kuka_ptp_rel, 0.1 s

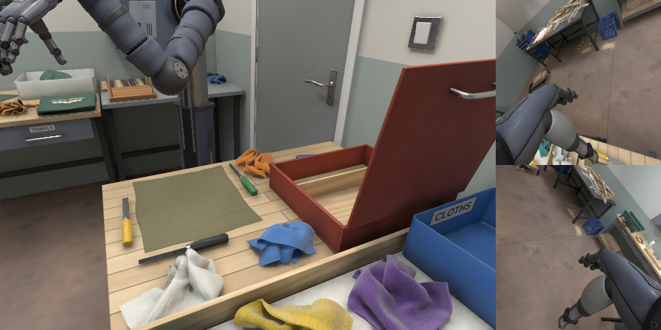R joints -14 128 22 134 83 -49 71, 442 -252 1208, 0 0 -100, 100 0 0, 96, tips 15 -12 123, 21 106 124, 4 106 125, -13 107 122, -28 104 102. L joints 56 16 -22 104 23 -115 27, 587 165 1199, 0 0 -100, -100 0 0, 96, tips 15 12 123, 21 -106 124, 4 -106 125, -13 -107 122, -28 -104 102. Torso joints 809. Base. Camera 937 864 1304, -78 -43 -46, -49 87 1

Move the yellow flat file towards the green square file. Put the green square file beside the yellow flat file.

R: PTP_REL {A1 0.31, A2 -0.22, A3 -0.16, A4 0.19, A5 -0.02, A6 -0.11, A7 -0.06}
L: PTP_REL {A1 0.01, A2 -0.03, A3 -0.03, A4 0.24, A5 -0.02, A6 -0.19, A7 0.10}
SET_base({forward 5.5, left 0.1, turn_left 3.09})
